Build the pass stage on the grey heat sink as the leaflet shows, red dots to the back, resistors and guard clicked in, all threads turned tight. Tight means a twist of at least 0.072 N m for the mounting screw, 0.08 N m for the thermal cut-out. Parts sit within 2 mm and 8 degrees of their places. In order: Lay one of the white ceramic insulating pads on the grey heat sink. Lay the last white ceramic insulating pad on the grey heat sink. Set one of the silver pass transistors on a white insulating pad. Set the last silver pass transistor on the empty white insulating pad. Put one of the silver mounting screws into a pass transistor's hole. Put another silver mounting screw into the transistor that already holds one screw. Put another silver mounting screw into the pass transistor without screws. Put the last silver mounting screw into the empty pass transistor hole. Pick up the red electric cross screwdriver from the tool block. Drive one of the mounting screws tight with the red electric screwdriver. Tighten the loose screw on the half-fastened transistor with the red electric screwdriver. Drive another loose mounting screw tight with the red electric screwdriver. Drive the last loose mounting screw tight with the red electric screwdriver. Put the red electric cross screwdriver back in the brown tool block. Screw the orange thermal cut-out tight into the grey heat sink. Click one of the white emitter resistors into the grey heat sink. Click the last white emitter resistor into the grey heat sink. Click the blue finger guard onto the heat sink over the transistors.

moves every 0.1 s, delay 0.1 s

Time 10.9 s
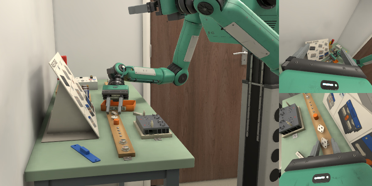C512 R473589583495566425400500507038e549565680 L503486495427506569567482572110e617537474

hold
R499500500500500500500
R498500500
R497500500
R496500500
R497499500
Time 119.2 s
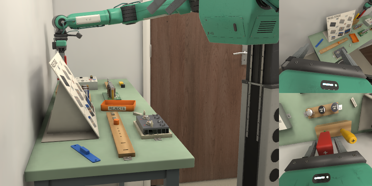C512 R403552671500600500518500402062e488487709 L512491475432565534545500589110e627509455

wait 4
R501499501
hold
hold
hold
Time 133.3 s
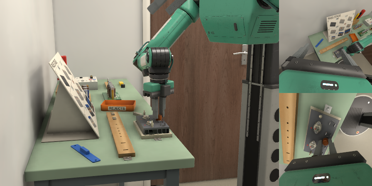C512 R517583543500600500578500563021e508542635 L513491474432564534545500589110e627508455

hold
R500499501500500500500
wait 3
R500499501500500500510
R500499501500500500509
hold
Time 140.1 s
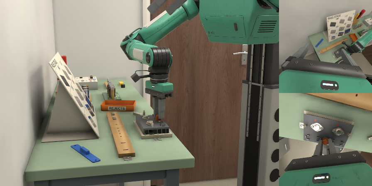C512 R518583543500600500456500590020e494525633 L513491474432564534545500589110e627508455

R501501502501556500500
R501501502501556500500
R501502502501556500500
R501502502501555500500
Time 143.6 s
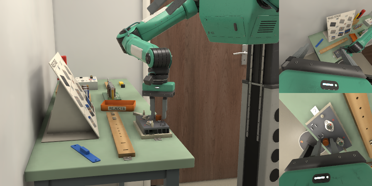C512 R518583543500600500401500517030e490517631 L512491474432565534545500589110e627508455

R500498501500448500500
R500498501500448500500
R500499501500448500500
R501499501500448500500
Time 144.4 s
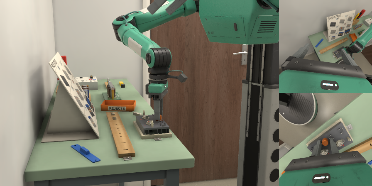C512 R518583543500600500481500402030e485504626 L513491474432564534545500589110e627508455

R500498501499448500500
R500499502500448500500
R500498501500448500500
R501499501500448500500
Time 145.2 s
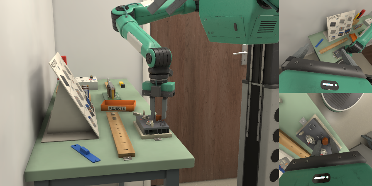C512 R518583543500600500597500477030e484493622 L513491474432564534545500589110e627508455

R500499501500498500500
hold
R500499502500500500487
hold
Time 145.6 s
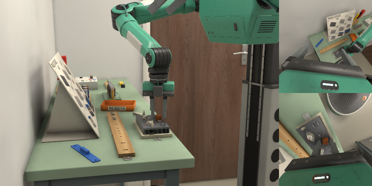C512 R518583543500600501599500488030e484493622 L512491474432564534545500589110e627508455

hold
hold
R501499501500503500500
R501499501500520500500
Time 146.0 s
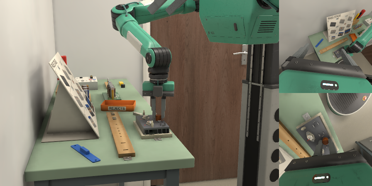C512 R518583543500600501599500487021e484493622 L513491474432564534545500589110e627508455

R501499502500539500500
R501499502500549500500
R501499502500552500500
R501499501500552500500
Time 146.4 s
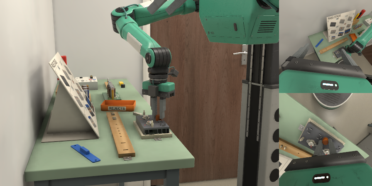C512 R517583543500600501570500429021e484497624 L512491474432564534545500589110e627508455

R502499501500552500500
R502499501500552500500
R502500501500553500500
R502500501500553500500
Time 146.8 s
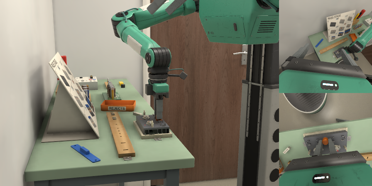C512 R517583543500600501501501400021e485502626 L512491474432565534545500589110e627508455

R502500501500552500500
R502500500499552500500
R502500500499552500500
R502500501500552499500e506519506
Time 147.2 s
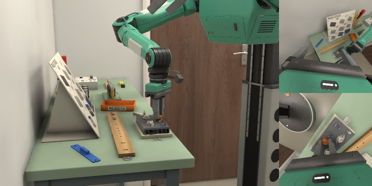C512 R517583543500600500439500421021e486506628 L513491474432564534545500589110e627508455

R501500501500553499500
R501500500500553500500
R501500500500552500500
R501500500499552500500
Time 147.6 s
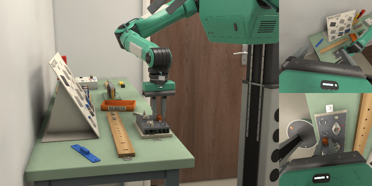C512 R518583543500600500401500487021e488513630 L513491474432564534545500589110e627508455

R500500500499552500500
R500500500500552500500
R500500501500553500500
R500500501500553501500
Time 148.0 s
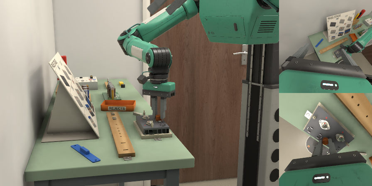C512 R518583543500600500419500559021e491520632 L513491474432564534545500589110e627508455

R500500501500552501500
R500500501500552500500
R500500502500552500500e516522502
R500500502501552500500
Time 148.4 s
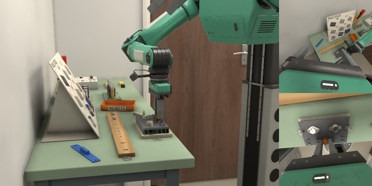C512 R518583542500600500484500599021e496527634 L513491474432564534545500589110e627508455

R501501502501553500500
R501501502500553500500
R501501502500550500500
R501501502501532500500
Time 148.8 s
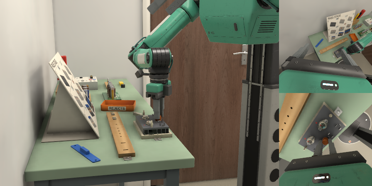C512 R517583542500600499558501582021e503536635 L513491474432564534545500589110e627508455

R501501503501512500500
hold
hold
R500499501500500500500
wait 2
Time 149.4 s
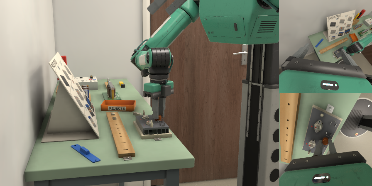C512 R517583542499600500573501568021e506539635 L513491474432564534545500589110e627508455

hold
R500499501500500500500
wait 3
R500499501500500500510
hold
hold
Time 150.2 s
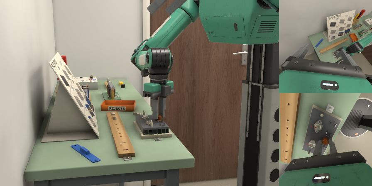C512 R517583542499600500573501568031e506539634 L513491474432564534545500589110e627508455

hold
R501499502500496500500
R502500502500477500500
R502500503500457500500
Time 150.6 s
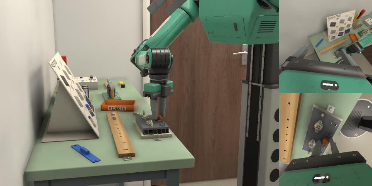C512 R517583542500600500569500573030e506539634 L513491474432564534545500589110e627508455

R500500502500448500500
R500499502500446499500
R501499501499446499500
R501499501499446500500
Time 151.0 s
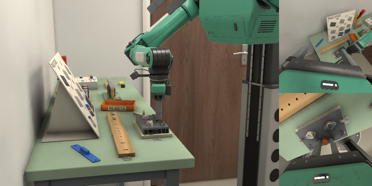C512 R518583543500600500499500600030e499531634 L512491474432564534545500589110e627508455

R500498501499446500500
R500498501500445500500
R500499501500446500500
R500499501500446500500
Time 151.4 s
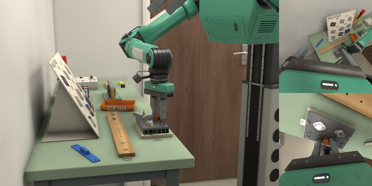C512 R518583543500600500427500569030e493523633 L513491474432564534545500589110e627508455

R500498502499446500500
R500498502499446499500
R500499502500446499500
R500499501500446500500
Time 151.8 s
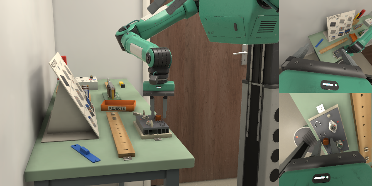C512 R518583543500600500400500496030e489515631 L513491474432564534545500589110e627508455

R501498500499446500500
R501498501500446500500
R500499501500445500500
R500499501500445500500
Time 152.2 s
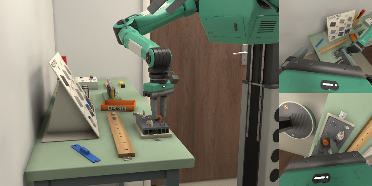C512 R518583543500600500433500425030e486508629 L513491474432564534545500589110e627508455

R501499501500446500500
R501498501499446500500
R501499502500446499500
R500499502500449500500
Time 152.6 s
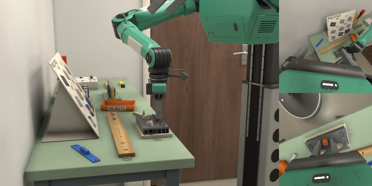C512 R518583543500600500507500400030e485502626 L512491474432564534545500589110e627508455

R500499501500468500500
R500498501500488500500
hold
hold
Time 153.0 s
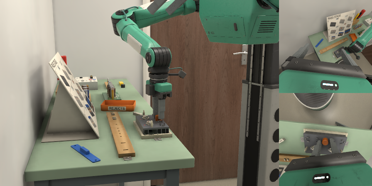C512 R518583543500600501545501411030e484498625 L512491474432564534545500589110e627508455

R501499501500500500486
hold
hold
hold
R500500502499504500500
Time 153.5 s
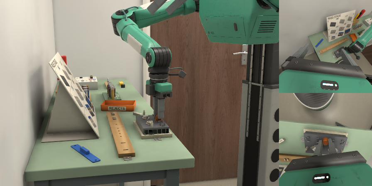C512 R518583543500600501545501411021e484498625 L512491474432564534545500589110e627508455

R500500502499522500500
R500500502500541500500
R500500502500550500500
R500500502500552500500
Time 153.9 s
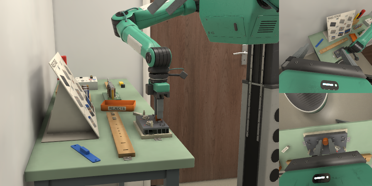C512 R518583543500600500516500401021e484500626 L513491474432564534545500589110e627508455

R501500502500553500500
R501500502500553500500
R501500502500552499500
R501500502500553499500
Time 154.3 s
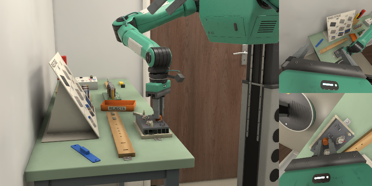C512 R518583543500600500442500418021e486506628 L512491474432564534545500589110e627508455

R501500502501553500500
R501500502501553500500
R501500502500552500500
R501500502500550500500
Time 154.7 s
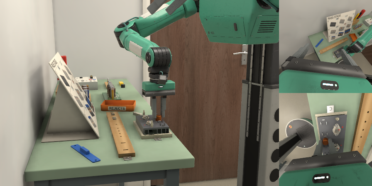C512 R517583543500600500400500492021e488514631 L512491474432564534545500589110e627508455

R501500502500543500500
R501500502500535500500
R501500502500529500500
R502500502500524499500
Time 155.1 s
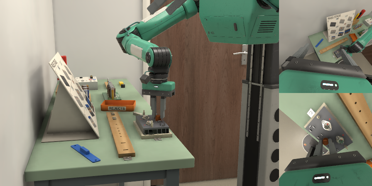C512 R517583543500600499410500545021e490518632 L512491474432564534545500589110e627508455

R502500502500514499500
hold
R501500502501501500500
hold
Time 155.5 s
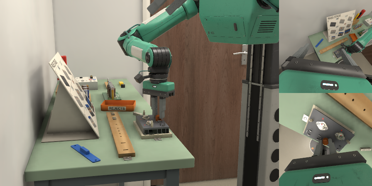C512 R517583543500600499423501564021e491520633 L512491474432564534545500589110e627508455

hold
R501500502500503500500
R501500502500506500500
R501500502500508500500
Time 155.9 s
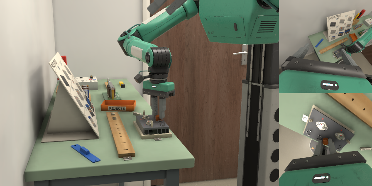C512 R517583543500600500424500565021e491520632 L513491474432564534545500589110e627508455

R501500501500508500500
R501500501500505500500
hold
hold
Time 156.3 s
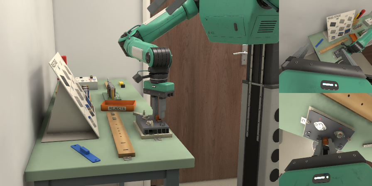C512 R518583543500600500431500572021e492521633 L513491474432564534545500589110e627508455

R501500501500503500500
R501500501500506500500
R501500501500508500500
R501500501500508500500
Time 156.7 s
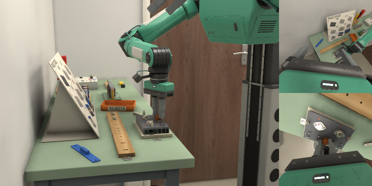C512 R518583543500600500434500575021e492522633 L512491474432564534545500589110e627508455

R500500501500506500500
hold
hold
R501500501499503500500
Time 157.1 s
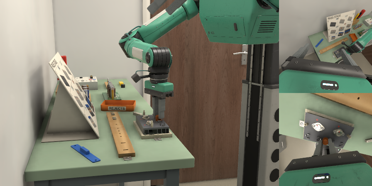C512 R518583543500600500441500580021e493523633 L513491474432564534545500589110e627508455

R501500501499506500500
R501500501500508500500
R501500501500508500500
R500500501500505500500
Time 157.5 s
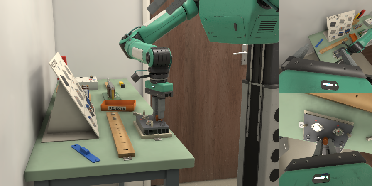C512 R518583543500600500446500584021e493523633 L512491474432565534545500589110e627508455

hold
R500500501500501500500
hold
hold
R500500501500503500500
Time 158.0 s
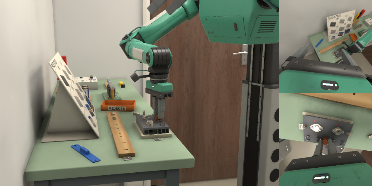C512 R518583543500600500450500587020e493524633 L513491474432564534545500589110e627508455

R501500501500506500500
R501500501500508500500
R501500501500509500500
hold
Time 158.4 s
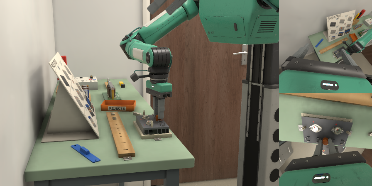C512 R518583543500600500456500590020e494524633 L512491474432564534545500589110e627508455

hold
R500500501500501500500
hold
hold
R501500501499503500500
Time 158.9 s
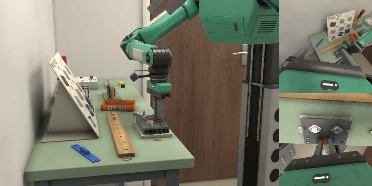C512 R518583543500600500461500592020e494525633 L513491474432564534545500589110e627508455

R501500501499506500500
R501500501500508500500
R500500501500509500500
R500500501500507500500
